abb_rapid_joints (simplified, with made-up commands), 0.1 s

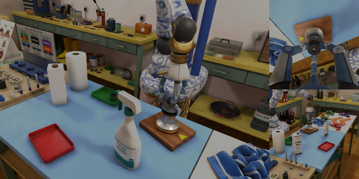R joints 3 22 41 106 -17 57 -166, 430 217 149, 0 1 -100, -86 -52 0, 31, tips 0 -23 146, 20 12 146, -20 12 146. Torso joints 439. Base. Camera 1020 428 502, -75 -48 -47, -56 82 6
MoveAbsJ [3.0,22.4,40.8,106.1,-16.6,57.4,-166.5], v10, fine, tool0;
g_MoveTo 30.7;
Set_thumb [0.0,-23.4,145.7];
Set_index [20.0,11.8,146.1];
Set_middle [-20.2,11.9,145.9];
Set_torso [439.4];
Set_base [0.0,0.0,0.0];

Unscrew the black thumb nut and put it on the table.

MoveAbsJ [2.8,22.3,40.6,105.9,-16.5,57.6,-165.9], v10, fine, tool0;
g_MoveTo 17.2;
Set_thumb [0.0,-19.4,144.2];
Set_index [14.0,7.8,144.2];
Set_middle [-14.2,8.4,144.0];
Set_base [-0.1,0.1,0.0];
